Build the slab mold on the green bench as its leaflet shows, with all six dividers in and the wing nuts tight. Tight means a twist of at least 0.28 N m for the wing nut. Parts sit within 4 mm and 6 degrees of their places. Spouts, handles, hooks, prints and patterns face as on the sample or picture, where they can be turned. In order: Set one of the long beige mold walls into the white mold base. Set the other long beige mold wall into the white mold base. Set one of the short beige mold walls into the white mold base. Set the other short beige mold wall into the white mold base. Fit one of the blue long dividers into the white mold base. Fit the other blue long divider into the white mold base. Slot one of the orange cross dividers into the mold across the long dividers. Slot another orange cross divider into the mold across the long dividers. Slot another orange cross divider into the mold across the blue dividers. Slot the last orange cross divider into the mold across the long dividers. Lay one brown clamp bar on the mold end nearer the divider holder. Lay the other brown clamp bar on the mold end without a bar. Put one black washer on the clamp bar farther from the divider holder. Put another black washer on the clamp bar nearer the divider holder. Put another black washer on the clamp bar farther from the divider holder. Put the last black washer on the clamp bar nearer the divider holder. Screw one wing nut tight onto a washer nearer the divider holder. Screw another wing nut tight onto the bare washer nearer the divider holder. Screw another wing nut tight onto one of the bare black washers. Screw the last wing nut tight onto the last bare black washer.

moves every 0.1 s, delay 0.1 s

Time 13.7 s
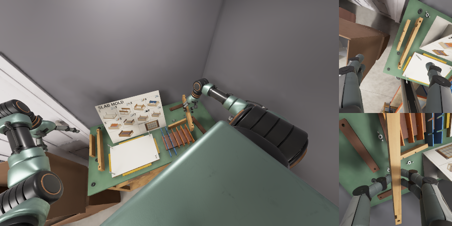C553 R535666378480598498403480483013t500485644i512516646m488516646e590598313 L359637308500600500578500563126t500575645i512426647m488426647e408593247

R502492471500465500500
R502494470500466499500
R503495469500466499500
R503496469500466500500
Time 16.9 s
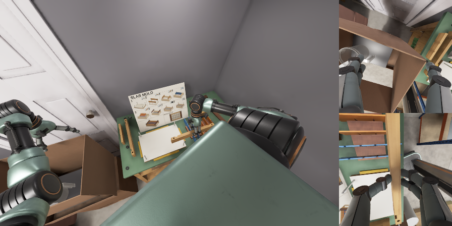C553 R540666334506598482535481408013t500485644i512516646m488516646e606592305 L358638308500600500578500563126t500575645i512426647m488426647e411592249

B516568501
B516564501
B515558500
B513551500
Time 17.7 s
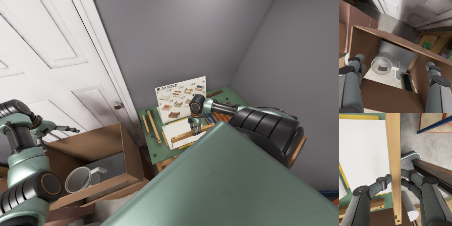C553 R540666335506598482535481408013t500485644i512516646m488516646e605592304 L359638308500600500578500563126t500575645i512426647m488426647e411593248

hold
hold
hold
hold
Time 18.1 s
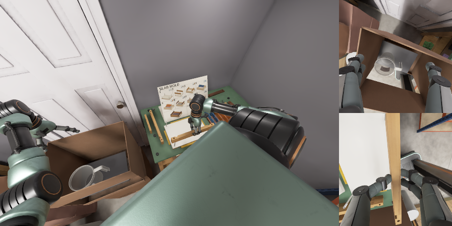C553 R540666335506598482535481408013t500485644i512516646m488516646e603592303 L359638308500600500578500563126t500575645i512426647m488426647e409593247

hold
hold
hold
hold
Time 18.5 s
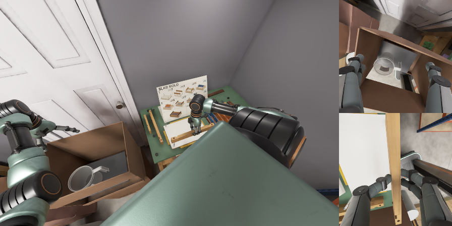C553 R540666334506598482535481408013t500485644i512516646m488516646e602592303 L358638308500600500578500563126t500575645i512426647m488426647e408592247

hold
hold
hold
R501504498
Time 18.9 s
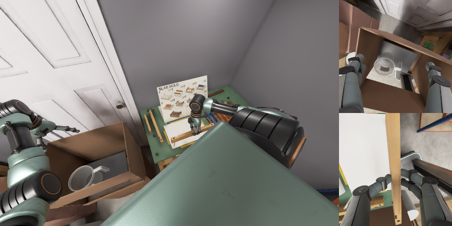C553 R540666334506598482535481408013t500485644i512516646m488516646e602592303 L359637308500600500578500563126t500575645i512426647m488426647e408592247

R500509497
R500507497
R500502498
hold
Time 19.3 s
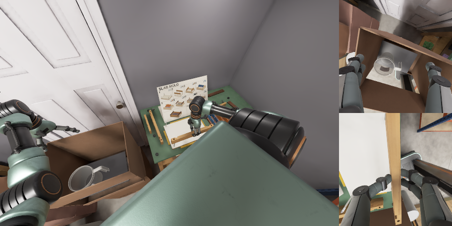C553 R540669334506598482535481408013t500485644i512516646m488516646e601595301 L359638308500600500578500563126t500575645i512426647m488426647e408592247

hold
hold
R502499500
R503500501501500500500
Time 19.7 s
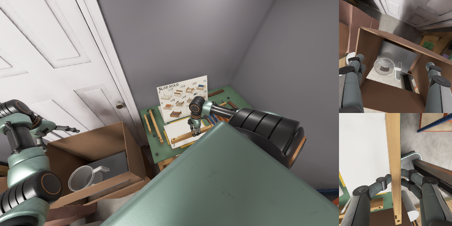C553 R540669334506598482535481408013t500485644i512516646m488516646e601596300 L359637308500600500578500563126t500575645i512426647m488426647e408592247

R504501501
R503501500
R502501499
R501503499
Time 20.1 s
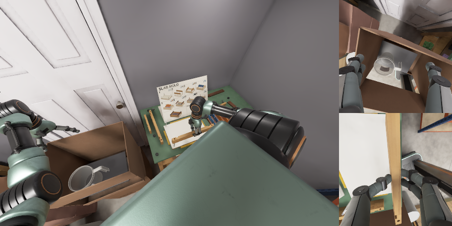C553 R541670335506598483535482408013t500485644i512516646m488516646e602595301 L359637308500600500578500563126t500575645i512426647m488426647e408592247

R501504499501501500500
R501503498
R500501498
hold
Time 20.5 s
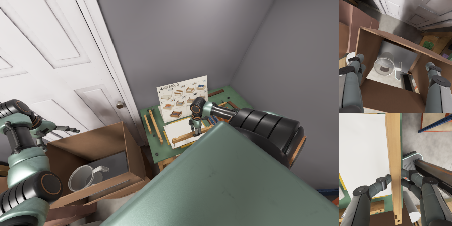C553 R542672335506598483534482408013t500485644i512516646m488516646e601596300 L359637308500600500578500563126t500575645i512426647m488426647e408592247

hold
hold
R500508499
R500519499
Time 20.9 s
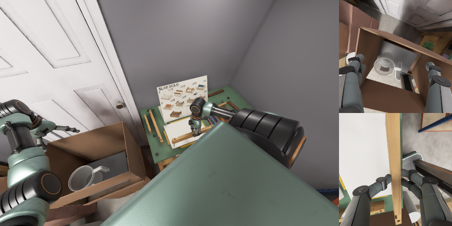C553 R542672335506598483534482408013t500485644i512516646m488516646e601596299 L359638308500600500578500563126t500575645i512426647m488426647e408592247

R500526498
R500527498
R500528498500500500500
R500526499
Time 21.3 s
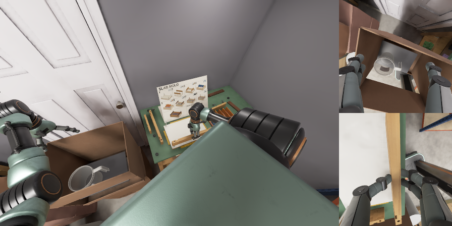C553 R542683335506598483534482408013t500485644i512516646m488516646e596606293 L359637308500600500578500563126t500575645i512426647m488426647e408592247

R500518499
R500510499
R500503499
hold
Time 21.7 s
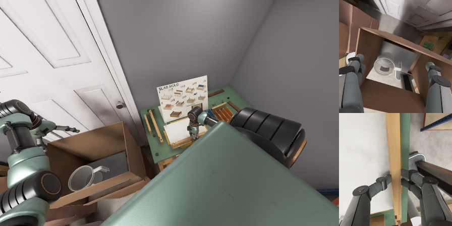C553 R542691335506598483534482408013t500485644i512516646m488516646e591611289 L359638308500600500578500563126t500575645i512426647m488426647e408592247

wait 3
R500500499
hold
hold
Rt500514494i500488496m500488496
R500499499t500505498i500496499m500496499
R500498499t500499500i500501500m500501500
R500496499t500498500i500502500m500502500
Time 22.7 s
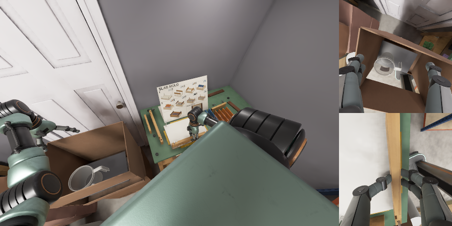C553 R541691335506598483534482408014t500485644i512516646m488516646e590612289 L359638308500600500578500563126t500575645i512426647m488426647e408592247

R501486499t500497500i500503500m500503500
R499477499500502500500t500496500i500504500m500504500
R493475501501512500500t500494500i500505500m500505500
R487481501501523499500
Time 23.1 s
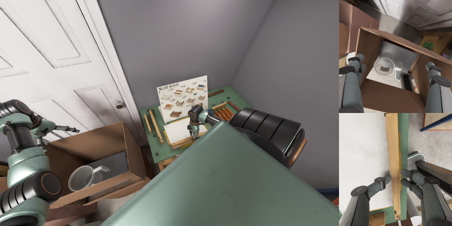C553 R541686335506598483533482407021t500481644i512519646m488519646e593609291 L359637308500600500578500563126t500575645i512426647m488426647e408592247

R483489502502530499500t500496501
R481495503502532499500
R481499504502533498500m500501501
R481499503502532498500t500499500i500501500
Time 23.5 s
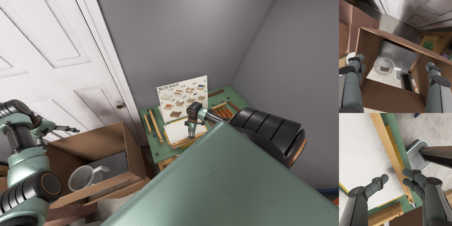C553 R535681337501599484496484401030t500476645i512523646m488523646e592609292 L359638308500600500578500563126t500575645i512426647m488426647e408592247

R481499503503533498500
R482499502503532499500
R481499502503533499500
R481499502502533499500
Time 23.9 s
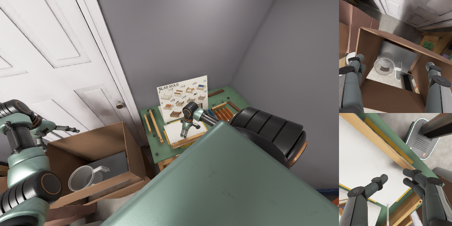C553 R527681339497599488452488413031t500475645i512524646m488524647e586614290 L359637308500600500578500563126t500575645i512426647m488426647e408592247

R481499503502533498500
R481499503503533498500
R481499503503532498500
R481499503503533499500
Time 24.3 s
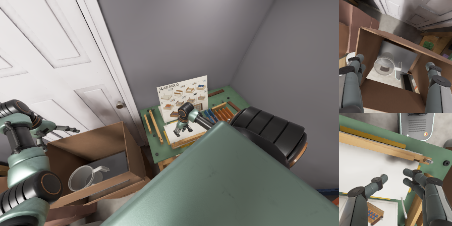C553 R519681340495600493418492443032t500475645i512524646m488524647e578619288 L359638308500600500578500563126t500575645i512426647m488426647e408592247

R481499503502533499500
R481499502502533499500
R481499503501533498500
R481499503500533498500
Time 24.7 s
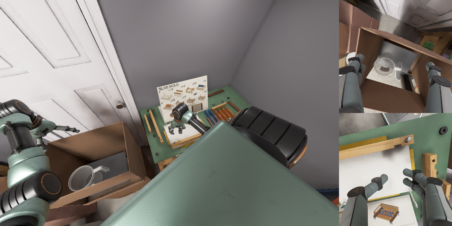C553 R511681342495600499401495486032t500475645i512524646m488524647e569624285 L359637308500600500578500563126t500575645i512426647m488426647e408593247

R481498503499532498500
R482499503498532498500
R481499504498533499500
R481499503498533499500
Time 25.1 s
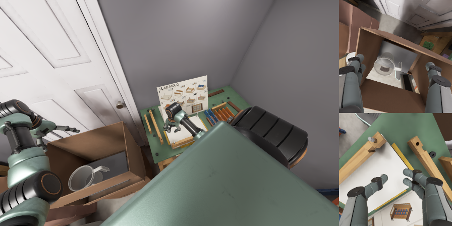C553 R503681344498600499405498532032t500475645i512524646m488524647e557627284 L359638308500600500578500563126t500575645i512426647m488426647e408593247

R481499503498532498500
R481499503498532498500
R482499504498532499500
R482499504498532499500
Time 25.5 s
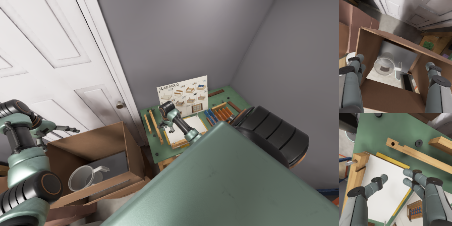C553 R495681345499600497430502571032t500475645i512524646m488524647e546628286 L359638308500600500578500563126t500575645i512426647m488426647e408593247

R481499504498533499500
R481499503498533498500
R482499503498533498500
R482499504498533499500
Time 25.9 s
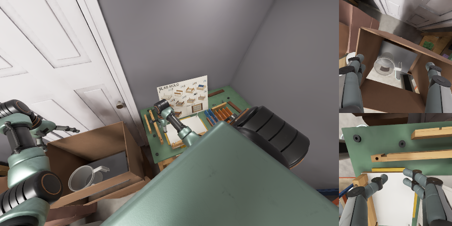C553 R487681347499600494469506595032t500475645i512524646m488524647e538627289 L359638308500600500578500563126t500575645i512426647m488426647e408593247

R483499506499533499500
R485499508498533499500
R487500509498533500500
R489500511498532501500
